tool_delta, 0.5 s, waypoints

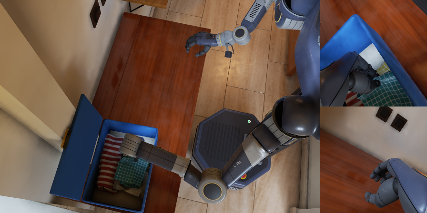R 178 1141 739, -43 90 -6, -87 -40 28, 35, tips 15 22 124, 21 71 125, 4 72 125, -13 72 122, -28 74 109. L -74 1173 245, -12 90 -42, -14 -44 -89, 0, tips 15 -36 125, 21 -49 125, 4 -49 125, -13 -47 122, -27 -49 110. Base. Camera 1233, 2 93 37, 100 -2 0

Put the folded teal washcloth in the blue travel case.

R500500500500500500499t500499500i500500500m500500500r500500500l500500500 L501494505500500500500t504465484i497518491m500507496r500500500 B500500500
